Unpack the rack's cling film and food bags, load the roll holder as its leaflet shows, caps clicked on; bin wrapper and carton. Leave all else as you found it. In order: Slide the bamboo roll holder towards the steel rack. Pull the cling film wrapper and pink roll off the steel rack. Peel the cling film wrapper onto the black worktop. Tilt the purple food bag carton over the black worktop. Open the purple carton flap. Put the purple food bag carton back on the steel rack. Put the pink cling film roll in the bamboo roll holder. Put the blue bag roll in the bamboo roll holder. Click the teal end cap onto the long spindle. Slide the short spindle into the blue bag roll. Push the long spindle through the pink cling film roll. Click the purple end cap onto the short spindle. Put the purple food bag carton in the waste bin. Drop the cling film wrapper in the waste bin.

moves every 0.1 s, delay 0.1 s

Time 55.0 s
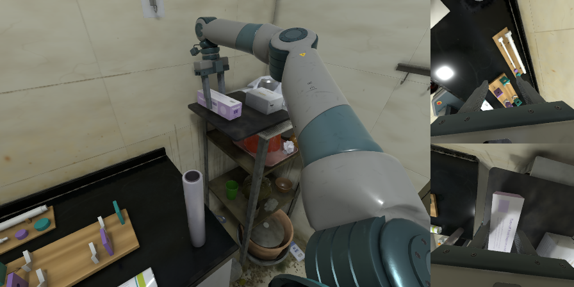C535 R500579432511598486578500563057e544522373 L324584271515586549474455586080e348539160 E459535

R501468498500501500500 L555502548514496480500e496508510
R499467496501503501500 L558501548514496480500
R496467494502507501500 L559502548513496480500
R489474488503511501500e498485494 L559501547512496480500
R480484483503514502500e500487495 L560501547512496480500
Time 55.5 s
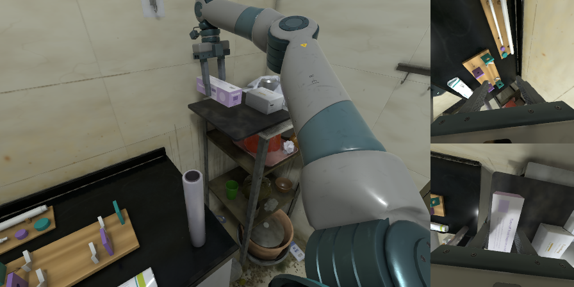C535 R499566431509599487581500559057e542516371 L347585292534568565456450575080e347543164 E459535

R471496479502515502500 L559501547511495481500
R466505476501516502500 L559502546510495482500
R462512476501516501500 L560501546510495482500e493514530
R461516475500515501500 L560501545509495482500e494513533
R461518476500515501500e486504501 L560500544509494482500e494513537
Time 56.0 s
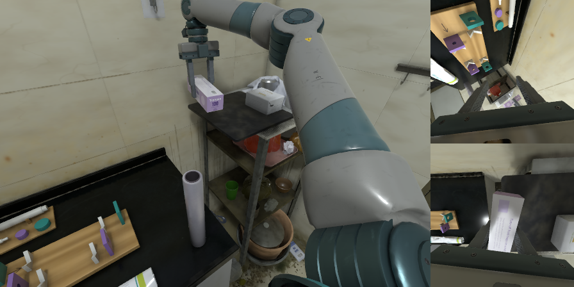C535 R485567422505599489592500539057e542513370 L372587312544547576438455564080e344549174 E459535

R461520476499515502500e485506501 L559501543508494483500e495514541
R462519477499515501500e483504501 L559500544508494483500e496512547
R462521477499515501500e480506502 L559500544508494483500
R462521477498515501500e477507502 L559501544507493483500
R461521478498516501500 L558500544506492483500
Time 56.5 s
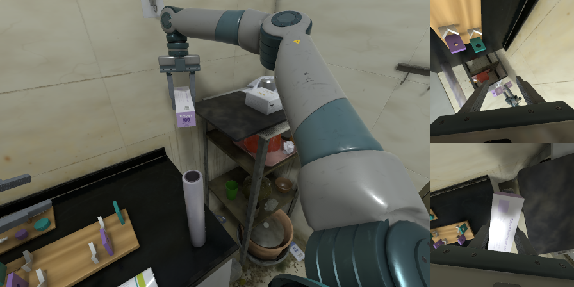C535 R468575413502599488598501518057e537514370 L397587331547527584423466554080e342553191 E459535

R462519479498516500500 L557500543506491483500
R462518479498516500500 L557499543506490483500
R464517480498516500500 L555499544505488483500
R465515481498517500500e473506498 L552498544505487483500e522516578
R468514483498517500500e472505498 L546498541504485483500
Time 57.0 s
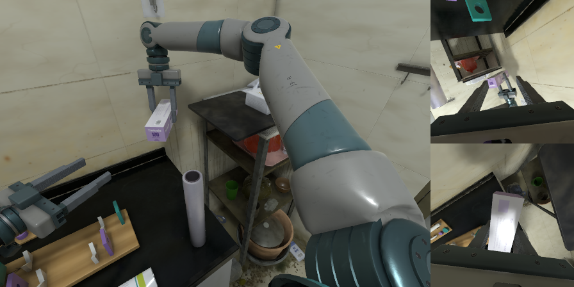C535 R452584404499599485600500494057e528516370 L421587350539509592410484540080e346555219 E459535

R471510485498516500500 L537497536504484484500
R480506489499511500500 L524497524503488488500
hold
hold
L501498499500499500500
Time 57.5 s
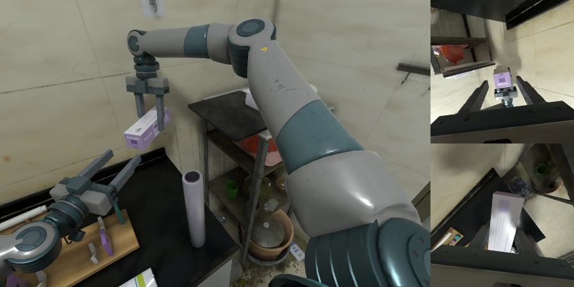C536 R442588400496598483597500476057e520517369 L433587361524500597403500524080e355563242 E459535

hold
hold
hold
L503500510
L505501520501500499500
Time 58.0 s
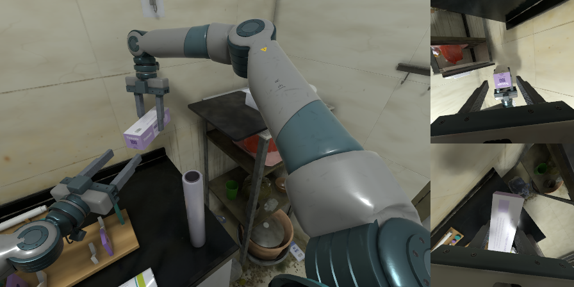C535 R442588400496598483597500476057e520517369 L433587362523500597403499523080e355563243 E459535

L507502525
L506501524
L506499521
L505499517
L503499510
